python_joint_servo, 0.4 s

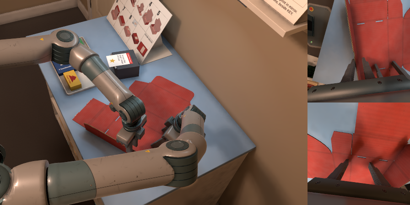R joints 89 32 -124 70 -48 54 -90, 672 -195 778, -13 41 -90, -95 -30 0, 79. L joints 80 -7 -98 81 -102 83 17, 535 -176 824, 5 2 -100, 95 30 5, 27. Torso joints 694. Base. Camera 105 -643 1900, 47 42 -78, 74 -67 8
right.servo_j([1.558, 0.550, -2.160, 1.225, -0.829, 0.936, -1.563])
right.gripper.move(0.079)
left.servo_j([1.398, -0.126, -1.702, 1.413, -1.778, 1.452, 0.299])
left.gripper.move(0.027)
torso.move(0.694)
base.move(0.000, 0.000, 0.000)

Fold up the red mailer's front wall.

right.servo_j([1.545, 0.542, -2.163, 1.216, -0.833, 0.931, -1.579])
right.gripper.move(0.080)
left.servo_j([1.379, -0.120, -1.687, 1.379, -1.746, 1.440, 0.255])
left.gripper.move(0.001)
torso.move(0.693)
